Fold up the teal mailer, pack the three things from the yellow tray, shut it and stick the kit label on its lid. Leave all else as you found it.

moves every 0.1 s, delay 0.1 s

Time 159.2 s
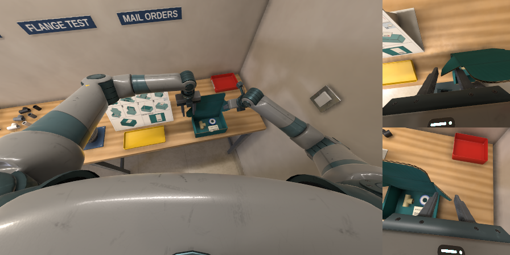C563 R564672376490588546598500521053e629618283 L498672362500600500598500521052e419591334 E501563

R487500487 L514500496
R489499483 L513499489
R491498482 L513499485
R492498483500499500490 L512498486500500500490
R493499487 L510499490
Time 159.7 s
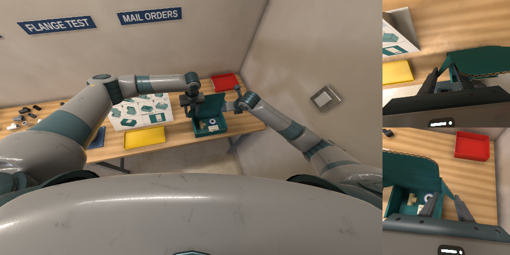C563 R560673370491588546598500518050e628620281 L504673359500600500598500518052e423592335 E501563

R494499490500500500490 L507499493500500500485
R494499493 L506499495
R494499494500500500491 L506499496500500499491
R493499495 L506499496
R493499495500500500491 L506499497500500500491
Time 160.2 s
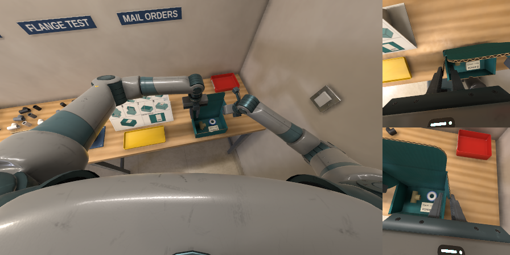C563 R557673366491588546598500519024e627621280 L507673356500600500598500518024e426593335 E501563

R493499496 L506499498
R494499497500500500485 L505499499500500500485
R498499498 L501499499
R500499499 L497499499
hold
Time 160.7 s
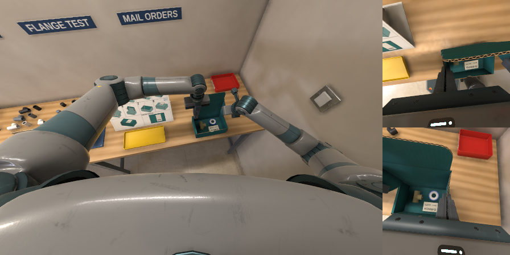C563 R556673366492588546598500518002e627622280 L509673356500600500598500519002e427593335 E501563

L497499499500500500500
hold
hold
R501505493511500502500e510504478 L500505492511500503500e502501500
R502511487521500504500 L501510486521500505500
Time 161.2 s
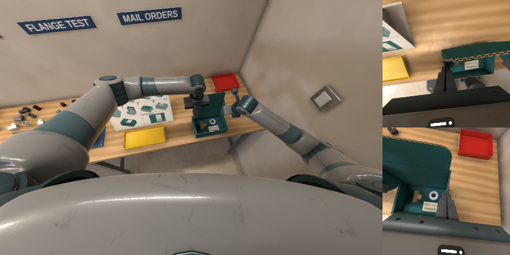C563 R556673365490587549598500519002e628622278 L509673356499600502598500519002e427593335 E501563

R503515482527500506500 L502514482527500506500
R503514483525500505500 L503514483525500505500
R502514488523500505500 L502514487523500505500
R501515491522501504500 L501515491523499504500
R500516492522501505500 L500516492523499504500e523520490
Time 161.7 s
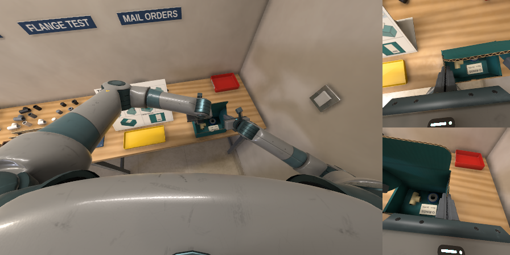C563 R557679361484564576598501519002e631629252 L510679351492593537598501518002e433600333 E501563

R500516492522501504500 L500515492522500504500
R501514493520500504500 L500513493520500504500
R500512493516500503500 L500511494516500503500
R500508495 L500506497510500501500
L499503499505500500500
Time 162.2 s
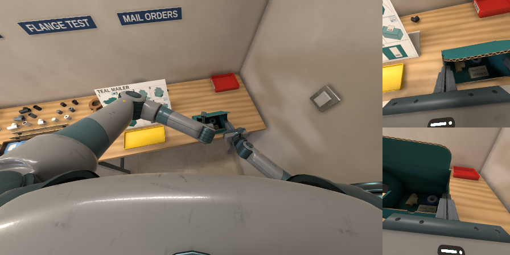C563 R558686358481537591598502520002e618639229 L510685348486577562598502519002e442609328 E501563

hold
L499499500
hold
L499498499501500500514
hold
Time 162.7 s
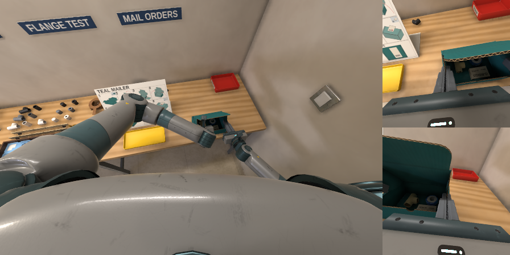C563 R558686358481535592598501520002e617640228 L510686348486576564598501519007e442609328 E501563

hold
R499499500500500500500
L500497497
L501483484e504497503
L500467470499501500500e503494505
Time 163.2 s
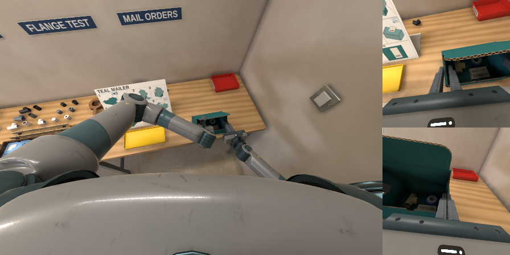C563 R558686358481536591598501520002e617640228 L511682345487575564598501519016e442609328 E501563

L489460466493505501500e487485510
L477462472485510502500e467473515
L472463488476515504500
L476462502470520504503
L485460513467522504500
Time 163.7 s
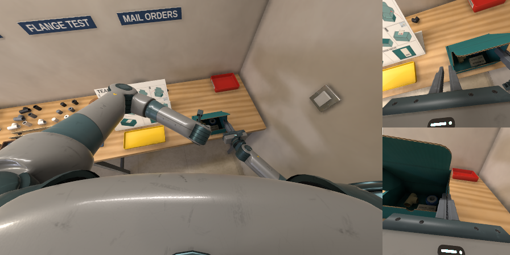C563 R558686358481536591598501520002e617640229 L503667338493589546600507501016e429595335 E501563

L493458518468523504514
L502458521475528504500
L508461523483533503514
L519471522490537502500e508461512
L529482521493539502511e522472511
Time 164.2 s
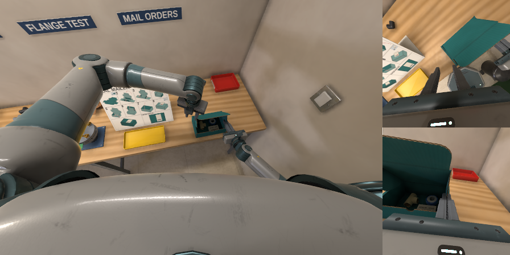C563 R558686358481536591598501520002e617640228 L505650348500599513586507450052e421573341 E501563

L537492519494540502500
L541497518494540502512
L542499518494540502500
L542501517495539502500
L538509515496535501500
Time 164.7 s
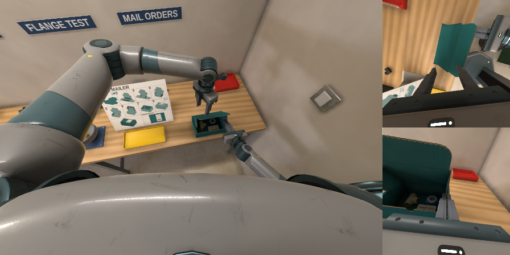C563 R558686358481536591598501520002e617640228 L522649355501600503547503412064e438567345 E501563

L532516512497530501500
L520515508498519501500
L508508503
hold
hold
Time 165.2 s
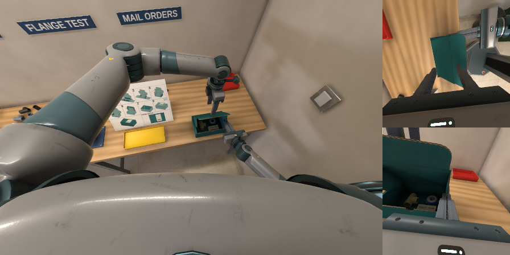C563 R558686358481536591598501520002e617640228 L530654359499600499521499402064e448570344 E501563

hold
hold
hold
L503509491502501499500
L505519484504501500500
L505526481506501500500
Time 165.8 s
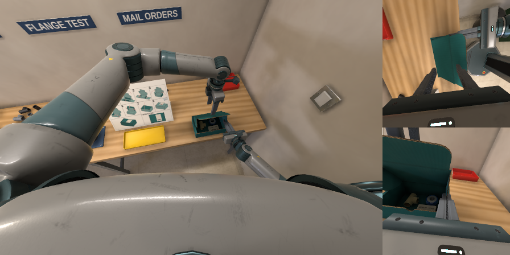C563 R558686358481536591598501520002e617640228 L531656358500600501520501402064e449572344 E501563

L503525484507500501500e510510497
L502525486507500501500e509512496
L501525488507500501503e509512496
L500526495507500501503
L498527503508500502500
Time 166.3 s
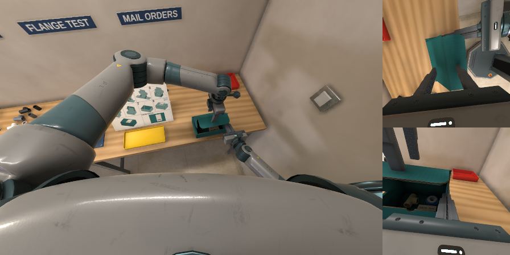C563 R558686357480534592598502520002e616640227 L533667352498599512520512403067e452576342 E501563

L496524510509499502500
L495517513512500502487
L495510511515500503500
L496504509517500503479
L498501504
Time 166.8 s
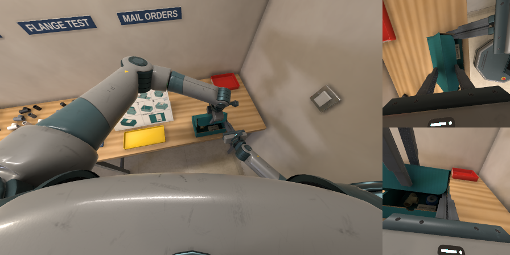C563 R558686358482536591598501519002e617640229 L532674356495596527519527406041e456579341 E501563

L500499499503500500500
hold
L499499499
hold
hold
